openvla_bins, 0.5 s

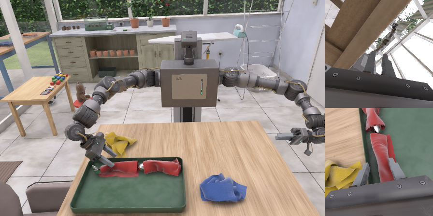R -225 233 1041, 67 63 38, -2 53 -85, 51. L 605 149 1197, -100 1 3, -3 -52 -85, 19. Base. Camera 756, -4 -88 -48

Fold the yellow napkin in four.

128 123 125 128 128 128 118 128 123 125 128 128 128 43 128 128 128
